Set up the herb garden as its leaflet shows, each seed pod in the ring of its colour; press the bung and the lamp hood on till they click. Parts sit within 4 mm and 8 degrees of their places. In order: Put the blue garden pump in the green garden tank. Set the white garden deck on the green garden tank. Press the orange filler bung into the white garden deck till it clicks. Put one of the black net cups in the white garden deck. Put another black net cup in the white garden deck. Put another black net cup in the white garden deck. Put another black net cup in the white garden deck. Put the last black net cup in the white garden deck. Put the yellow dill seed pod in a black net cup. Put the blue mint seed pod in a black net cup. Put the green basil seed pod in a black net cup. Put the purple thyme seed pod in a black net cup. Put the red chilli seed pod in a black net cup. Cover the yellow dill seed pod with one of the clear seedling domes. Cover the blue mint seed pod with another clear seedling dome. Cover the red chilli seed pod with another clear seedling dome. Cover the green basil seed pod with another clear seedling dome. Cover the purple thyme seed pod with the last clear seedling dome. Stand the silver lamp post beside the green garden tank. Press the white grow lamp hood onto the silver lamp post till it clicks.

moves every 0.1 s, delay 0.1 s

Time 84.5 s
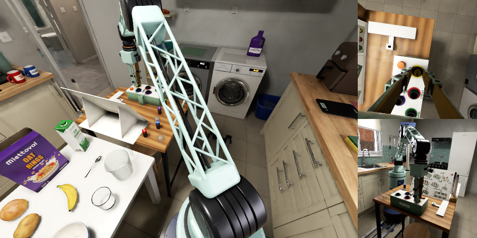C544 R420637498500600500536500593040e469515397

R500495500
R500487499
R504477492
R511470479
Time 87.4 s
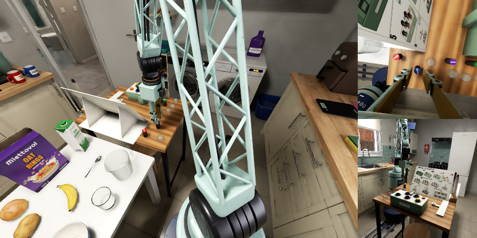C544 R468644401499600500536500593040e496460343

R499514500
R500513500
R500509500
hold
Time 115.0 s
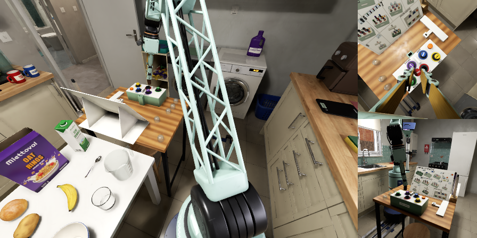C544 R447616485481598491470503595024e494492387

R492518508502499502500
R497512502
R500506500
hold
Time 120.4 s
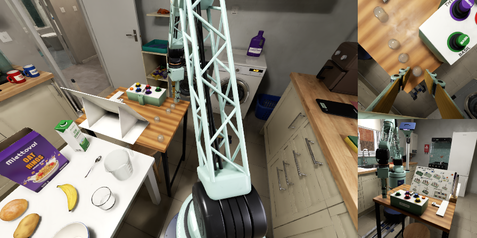C544 R496654470500600499467500595052e510487386

R500510500
R500504500
hold
hold
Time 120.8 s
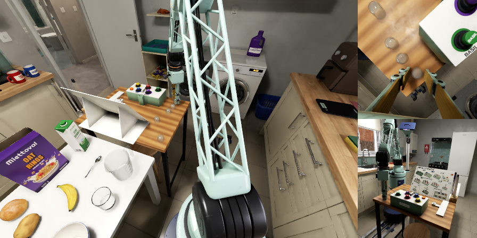C544 R496658470500600500467500595052e509489388

hold
R500500500500500500484
hold
hold
hold
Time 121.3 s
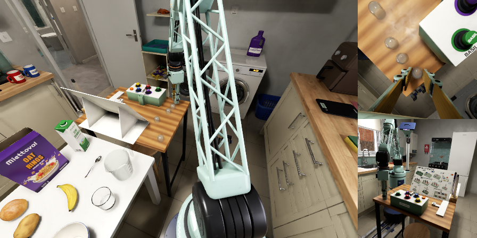C544 R496658470500600500467500595040e509489388

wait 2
R500495500
R499487500
R497474500
R493462502
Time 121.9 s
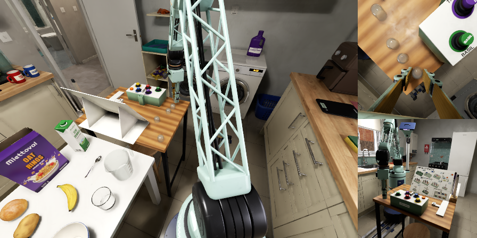C544 R495654470500600500467500595039e510488387

R485452506
R473448511
R460452515
R450460518
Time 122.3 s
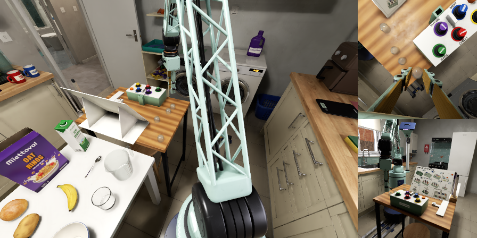C544 R487634473500600500467499595039e508481379

R444472521
R439481523
R436489523
R435496524
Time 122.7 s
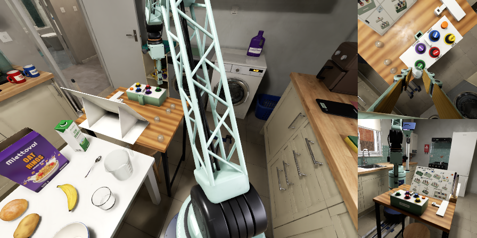C544 R463622482501600499468501595039e496485380

R436502524
R436507524
R441512522
R448516519
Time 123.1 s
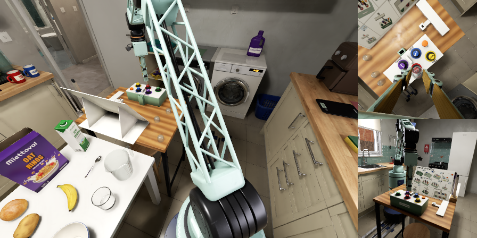C544 R436622492501600498468502595039e481499389

R460520515
R473523510
R485521506
R493516502
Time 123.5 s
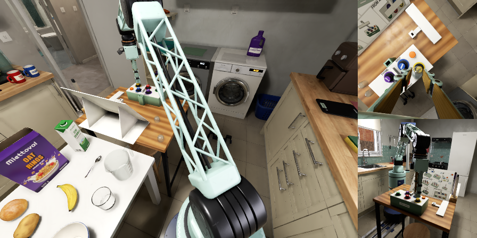C544 R421630497501600499467502595040e470513395

R498509500
R500504500
hold
hold
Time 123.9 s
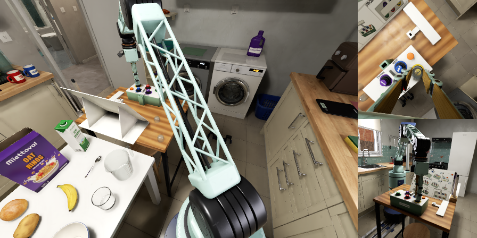C544 R420633497500600500467500595039e469514396

hold
R500501501
R500502501
R501503501
R501504500
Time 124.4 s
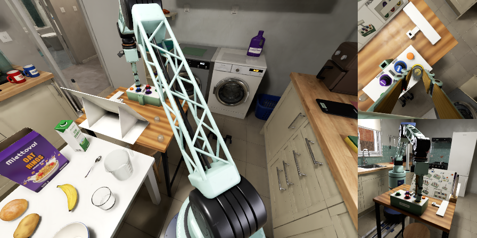C544 R420634498500600500467500595039e469514396

R500505500
R500506500
R500507500
R499508500
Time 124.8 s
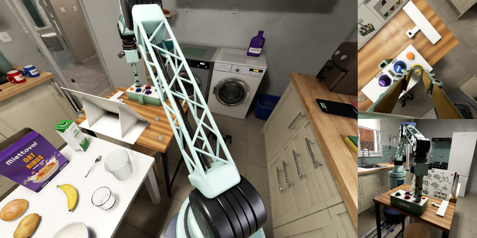C544 R421635498500600500467500595040e469514397

R500500500500500500500
R499499500
hold
hold
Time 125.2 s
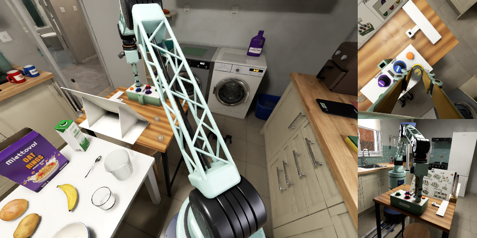C544 R421635498499600500467500595040e470514396

hold
hold
R500498499
R500496499
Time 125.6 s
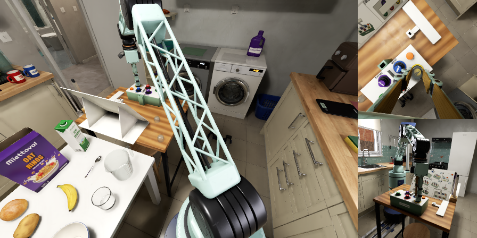C544 R420635498499600500467500595040e470514396

R500495500
hold
hold
hold
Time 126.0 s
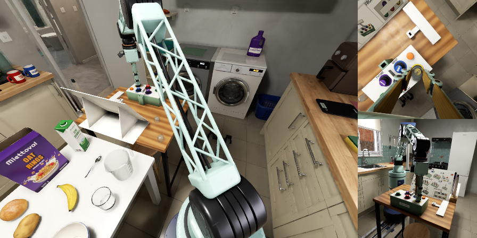C544 R420634498499600500467500595040e470514396

hold
R500501500
R500502500
R500504500
R500505500
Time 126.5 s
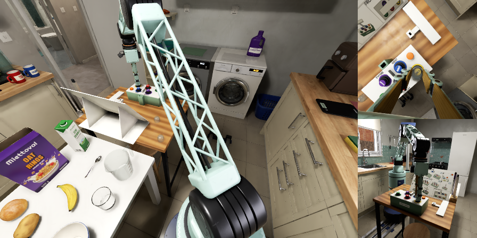C544 R420634498499600500467500595040e470514396

R500506500
R500505500
R500504500
hold
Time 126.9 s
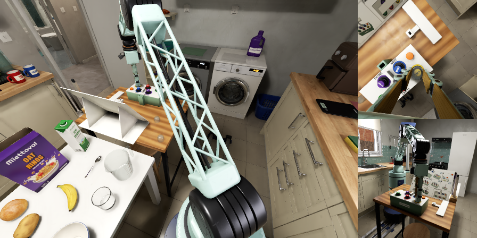C544 R420636498500600500467500595040e469515397

R500502500
hold
hold
R500502500499500500511
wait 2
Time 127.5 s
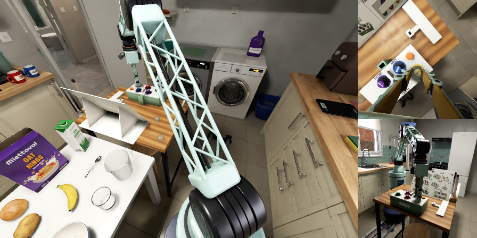C544 R420636498500600500467500595040e469515397

hold
hold
hold
R500495500
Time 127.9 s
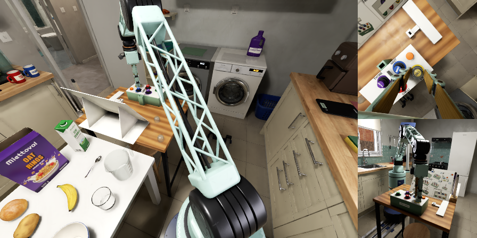C544 R420637498500600499467500595051e469515397

R500487500
R501477499
R504471497
R515473490
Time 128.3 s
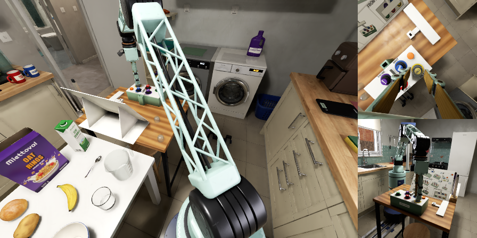C544 R421630497499600500467500595051e470513396

R531481480
R546490472
R555496466
R559501463
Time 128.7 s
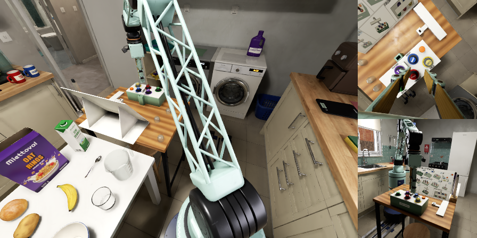C544 R435624488499600501467499595051e478499388

R559505462
R558509463
R558512463
R557516464
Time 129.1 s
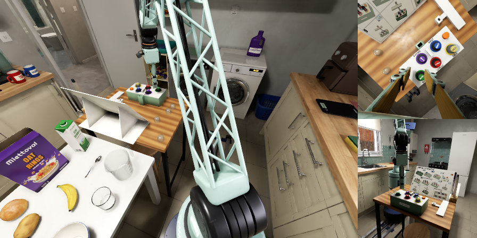C544 R460627472498600501467498594051e492482376

R556520464
R551524468
R543527473
R532530480
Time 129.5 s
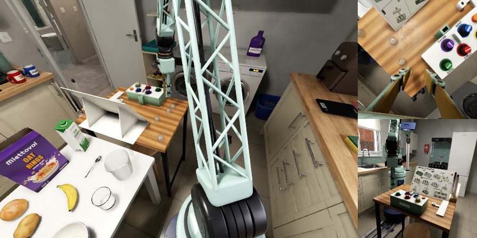C544 R483636457498600501467498595051e504474370

R519530488
R508526495
R503518499
R501509500
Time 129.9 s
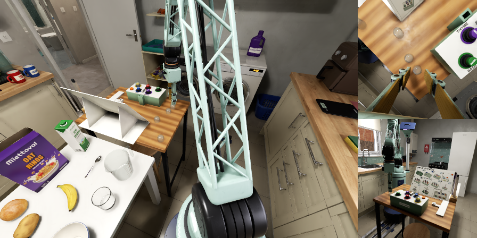C544 R490647452499600500467500595051e508476373

hold
hold
hold
R500507501
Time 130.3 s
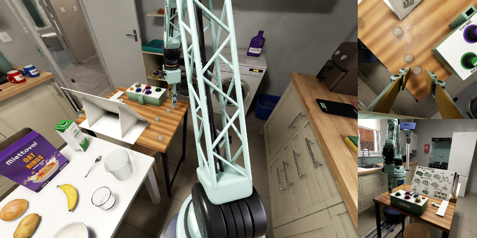C544 R490649452500600499467500595051e507477374

R500514501
R500519500
R500519500
R500515500
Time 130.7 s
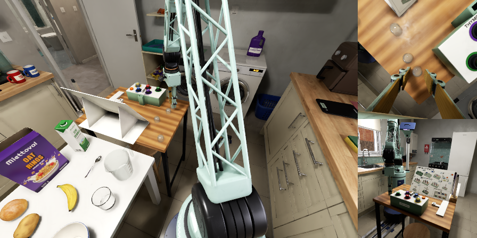C544 R490654452500600499467501595051e506480377

R500510500
R500503499
hold
R500500500
